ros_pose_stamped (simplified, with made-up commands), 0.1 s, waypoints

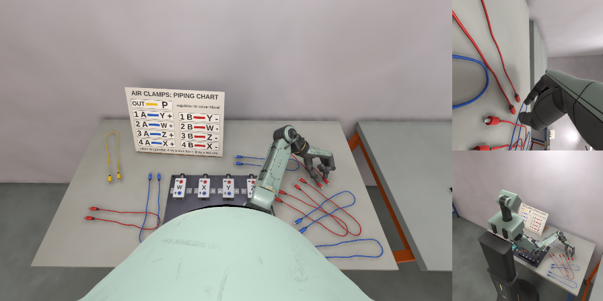R 487 -400 52, -65 -32 -69, 43 -90 2, 10, tips 20 36 148, 21 77 150, 8 53 90, -13 49 80. Base. Head 0 56. Camera 102 0 822, 56 0 -83, 0 -100 0
pose: {position: {x: 0.4873, y: -0.3999, z: 0.0522}, orientation: {x: 0.898, y: 0.198, z: -0.381, w: 0.095}}
gripper: {position: 0.0101}
thumb: {thumb_x: 0.0196, thumb_y: 0.0356, thumb_z: 0.1485}
index: {index_x: 0.0208, index_y: 0.0766, index_z: 0.1500}
middle: {middle_x: 0.0079, middle_y: 0.0529, middle_z: 0.0899}
ring: {ring_x: -0.0132, ring_y: 0.0486, ring_z: 0.0796}
base: {forward: 0.0000, left: 0.0000, turn_left: 0.000}
head: {pan: 0.001, tilt: 0.977}

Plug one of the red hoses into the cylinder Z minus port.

pose: {position: {x: 0.4973, y: -0.3931, z: 0.0275}, orientation: {x: 0.860, y: 0.189, z: -0.459, w: 0.114}}
thumb: {thumb_x: 0.0190, thumb_y: 0.0356, thumb_z: 0.1485}
index: {index_x: 0.0205, index_y: 0.0771, index_z: 0.1501}
middle: {middle_x: 0.0078, middle_y: 0.0528, middle_z: 0.0898}
ring: {ring_x: -0.0132, ring_y: 0.0486, ring_z: 0.0797}
base: {forward: 0.0009, left: 0.0000, turn_left: 0.001}
head: {pan: -0.002, tilt: 0.977}
